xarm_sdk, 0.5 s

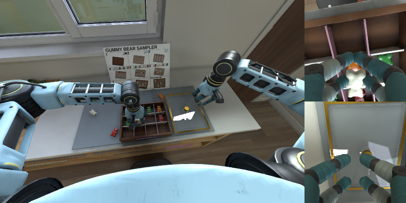R 394 -294 159, 0 0 -100, 0 100 0, 11, tips 19 -13 131, 19 14 131, -19 14 131, -19 -14 131. L 349 45 88, -6 1 -100, 16 99 0, 0, tips 19 5 131, 19 -8 131, -19 -17 131, -19 19 131. Base. Camera 124 -9 594, 56 -6 -83, -11 -99 0
right.set_servo_cartesian([394.5, -294.3, 158.8, 180.0, 0.2, 179.8])
right.set_gripper_position(83)
right.move_thumb(18.6, -13.4, 130.7)
right.move_index(18.6, 13.6, 130.8)
right.move_middle(-18.6, 13.8, 131.1)
right.move_ring(-18.6, -13.7, 130.8)
left.set_servo_cartesian([349.4, 45.4, 87.6, -180.0, -3.2, 171.1])
left.set_gripper_position(0)
left.move_thumb(18.8, 4.7, 131.1)
left.move_index(18.6, -8.1, 131.3)
left.move_middle(-18.6, -17.1, 131.5)
left.move_ring(-18.6, 19.1, 131.4)
base.move(0.0, 0.0, 0.0)

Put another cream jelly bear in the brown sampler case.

right.set_servo_cartesian([394.8, -294.6, 158.4, 180.0, 0.2, 179.8])
right.set_gripper_position(84)
right.move_thumb(18.6, -13.1, 130.7)
right.move_index(18.6, 13.0, 130.8)
right.move_middle(-18.6, 13.3, 131.0)
right.move_ring(-18.6, -13.3, 130.7)
left.set_servo_cartesian([359.1, -24.2, 87.6, -180.0, -22.3, 180.9])
left.move_thumb(18.8, 1.5, 129.7)
left.move_index(18.6, -4.6, 129.3)
left.move_middle(-18.6, -11.1, 129.6)
left.move_ring(-18.6, 14.4, 129.4)
base.move(0.0, 0.1, 0.0)
